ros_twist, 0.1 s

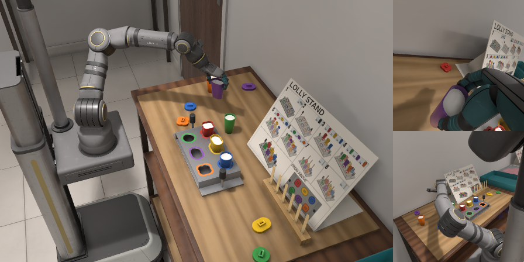R 548 -26 166, 21 17 -96, 63 -78 0, 47, tips 13 7 105, 20 67 105, 5 66 105. Base. Camera 49 -1163 1046, 25 70 -67, 94 -34 0

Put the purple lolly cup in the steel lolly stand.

twist: {linear: {x: -0.139, y: -0.195, z: 0.025}, angular: {x: -0.02, y: -0.01, z: -0.55}}
gripper: {position: 0.032}
thumb: {thumb_x: 0.000, thumb_y: 0.000, thumb_z: 0.000}
index: {index_x: 0.000, index_y: 0.000, index_z: 0.000}
middle: {middle_x: 0.000, middle_y: 0.000, middle_z: 0.000}
cmd_vel: {linear: {x: 0.000, y: 0.000}, angular: {z: 0.00}}
